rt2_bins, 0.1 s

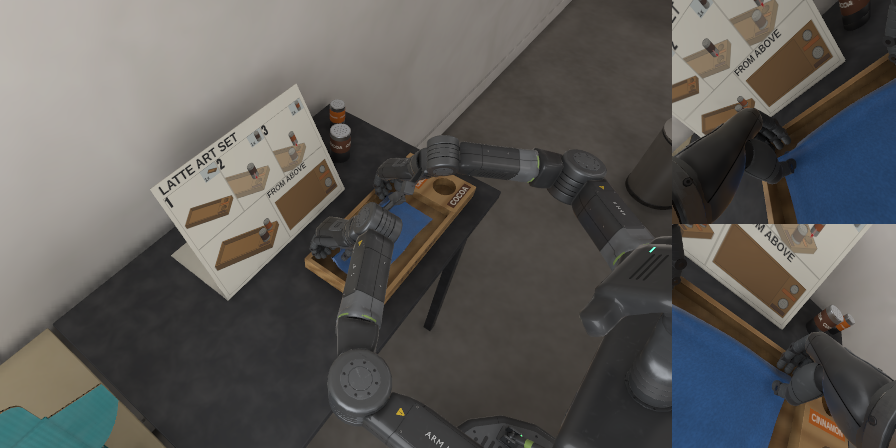R 658 -259 41, 0 -1 -100, 100 0 0, 19, tips 15 30 124, 21 64 125, 4 64 125, -13 65 121, -28 67 109. L 659 -50 41, 0 0 -100, -100 0 0, 23, tips 14 -26 124, 21 -65 125, 4 -65 125, -13 -65 122, -28 -68 109. Base. Camera 279 456 959, 37 -49 -79, -79 -62 1

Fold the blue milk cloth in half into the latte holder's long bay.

0 130 127 136 128 128 128 191 128 127 128 128 129 128 128 129 128 128 129 128 128 128 128 128 128 137 128 128 128 185 128 128 128 128 127 128 128 127 128 128 128 128 128 128 128 128 128 128
